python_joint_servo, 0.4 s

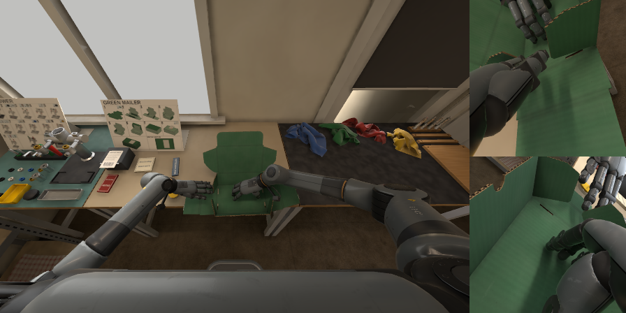R joints 40 45 -80 75 -67 34 96, 442 -58 817, 2 3 -100, -1 100 3, 96, tips 17 -11 122, 29 106 123, 6 107 125, -18 107 121. L joints -2 40 -25 104 62 -58 -51, 433 205 827, 0 1 -100, -36 93 1, 26, tips 58 -103 74, 33 -139 100, 6 -153 101, -21 -141 101. Torso joints 800. Base. Head 0 52. Camera 123 0 1548, 62 0 -79, 0 -100 0
right.servo_j([0.697, 0.783, -1.394, 1.307, -1.162, 0.592, 1.679])
right.gripper.move(0.096)
right.move_thumb(0.017, -0.011, 0.122)
right.move_index(0.029, 0.106, 0.123)
right.move_middle(0.006, 0.107, 0.125)
right.move_ring(-0.018, 0.107, 0.121)
left.servo_j([-0.043, 0.691, -0.437, 1.820, 1.079, -1.008, -0.887])
left.gripper.move(0.026)
left.move_thumb(0.058, -0.103, 0.074)
left.move_index(0.033, -0.139, 0.100)
left.move_middle(0.006, -0.153, 0.101)
left.move_ring(-0.021, -0.141, 0.101)
torso.move(0.800)
base.move(0.000, 0.000, 0.000)
head.move(-0.001, 0.908)

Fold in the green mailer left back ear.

right.servo_j([0.690, 0.775, -1.395, 1.293, -1.160, 0.592, 1.670])
right.gripper.move(0.087)
right.move_thumb(0.017, -0.008, 0.122)
right.move_middle(0.006, 0.104, 0.125)
right.move_ring(-0.018, 0.107, 0.122)
left.servo_j([0.115, 0.652, -0.559, 1.724, 1.173, -1.111, -1.088])
left.gripper.move(0.028)
left.move_thumb(0.057, -0.104, 0.074)
left.move_index(0.033, -0.143, 0.096)
left.move_ring(-0.021, -0.144, 0.097)
head.move(-0.002, 0.908)
